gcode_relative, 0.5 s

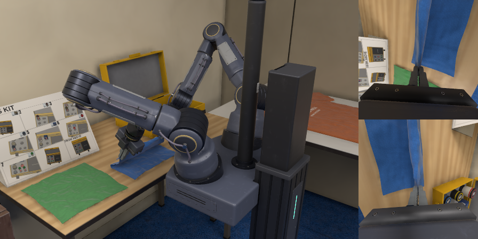R 448 -117 74, 50 0 -87, 87 2 50, 2. L 447 126 74, 50 0 -86, -86 -1 -50, 2. Base. Camera -553 1018 778, 58 -72 -38, -78 -62 0

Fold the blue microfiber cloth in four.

T1 G91 G1 X-20.0 Y-0.1 Z-24.5 A0.0 B-4.3 C-0.2 S0.0
T2 G91 G1 X-19.6 Y-0.7 Z-23.9 A-0.2 B-4.4 C-0.1 S0.0
